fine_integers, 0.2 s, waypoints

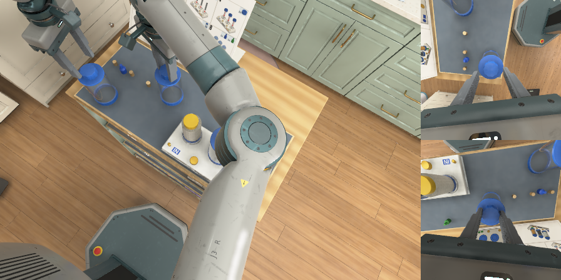R 635 161 175, 0 -1 -100, 26 96 -1, 43. L 510 356 196, 0 0 -100, -97 -26 0, 62. Base. Camera 350 -139 785, 28 13 -95, 55 -83 5
63507,16143,17487,-4171,-31126,104,4268,51024,35647,19612,24870,-19152,43,6245,0,0,0

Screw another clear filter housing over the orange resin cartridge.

63126,14655,24186,-3565,-31189,-13,3276,50956,35636,19658,24875,-19157,49,6245,3,1,-3
